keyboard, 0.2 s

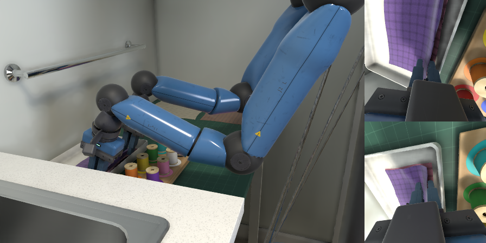R -181 405 870, -31 94 12, 88 34 -34, 13. L -239 405 715, -32 94 12, 88 34 -33, 13. Base. Camera 437, -1 35 94, 100 3 0

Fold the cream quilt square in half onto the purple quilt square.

R> d1 r6 L> r7 s1
